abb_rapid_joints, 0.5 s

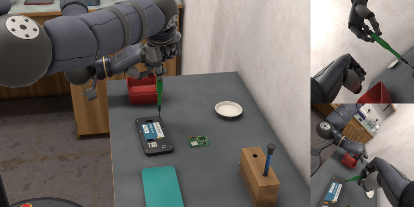R joints 52 36 -76 98 81 -51 -47, 461 -39 1020, 11 4 -99, -10 99 3, 2, tips 16 35 124, 16 59 125, 6 45 63, -10 43 56, -22 42 50. L joints 19 18 -87 81 -76 -91 106, 460 76 962, 84 25 -49, -51 3 -86, 0, tips 21 -44 80, 18 -48 125, 6 -43 74, -10 -40 67, -22 -39 60. Torso joints 920. Base. Camera 509 -868 1489, -6 83 -56, 100 7 -1
T_ROB_R: MoveAbsJ [52.1,36.2,-76.2,97.7,81.3,-51.1,-47.3], vmax, fine, tool0;
T_ROB_R: g_MoveTo 2.5;
T_ROB_R: Set_thumb [15.9,34.6,123.7];
T_ROB_R: Set_index [15.7,59.1,124.8];
T_ROB_R: Set_middle [6.4,45.1,63.0];
T_ROB_R: Set_ring [-10.3,43.0,55.9];
T_ROB_R: Set_little [-22.1,42.1,50.4];
T_ROB_L: MoveAbsJ [18.7,18.5,-86.8,80.8,-75.7,-90.9,106.4], vmax, fine, tool0;
T_ROB_L: g_MoveTo 0.0;
T_ROB_L: Set_thumb [20.9,-44.3,80.3];
T_ROB_L: Set_index [17.6,-47.9,124.6];
T_ROB_L: Set_middle [6.0,-43.4,74.3];
T_ROB_L: Set_ring [-10.1,-39.8,66.6];
T_ROB_L: Set_little [-22.3,-38.7,59.9];
Set_torso [919.8];
Set_base [0.0,0.0,0.0];

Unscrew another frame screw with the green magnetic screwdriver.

T_ROB_R: MoveAbsJ [52.1,36.6,-76.1,98.6,80.4,-50.9,-45.5], vmax, fine, tool0;
T_ROB_R: g_MoveTo 0.0;
T_ROB_R: Set_thumb [18.0,52.5,117.0];
T_ROB_R: Set_index [18.7,41.2,117.9];
T_ROB_R: Set_middle [6.3,45.1,63.0];
T_ROB_R: Set_ring [-10.6,42.4,55.6];
T_ROB_R: Set_little [-21.7,42.2,50.4];
T_ROB_L: Set_thumb [21.0,-44.0,79.8];
T_ROB_L: Set_index [17.2,-47.6,124.3];
T_ROB_L: Set_middle [6.0,-43.2,74.8];
T_ROB_L: Set_ring [-10.1,-39.9,66.5];
T_ROB_L: Set_little [-22.1,-38.9,60.0];
Set_base [0.2,-0.1,0.0];
